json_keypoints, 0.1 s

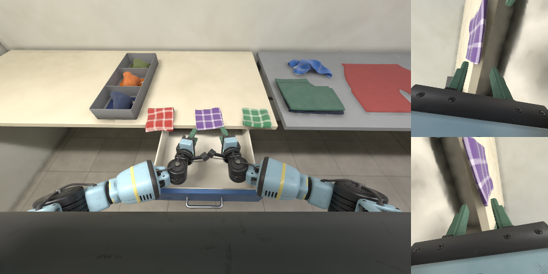R 581 -78 803, 95 18 -24, 25 0 97, 44. L 573 49 801, 94 -24 -23, -24 1 -97, 42. Base. Head 0 54. Camera 163 0 1352, 59 0 -81, 0 -100 0
{"right": {"points": [466.7, -99.4, 832.8, 573.2, -77.9, 772.6, 589.1, -78.1, 834.3]}, "left": {"points": [459.9, 78.0, 829.4, 565.6, 49.6, 771.1, 580.5, 49.2, 831.8]}, "base": [0.0, 0.0, 0.000], "head": [0.001, 0.940]}

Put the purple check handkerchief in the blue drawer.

{"right": {"points": [480.8, -100.5, 833.9, 587.1, -78.9, 773.6, 603.1, -79.1, 835.3]}, "left": {"points": [474.0, 72.0, 829.5, 580.0, 43.6, 772.6, 594.2, 43.2, 830.3]}, "base": [-0.3, -0.1, 0.000]}
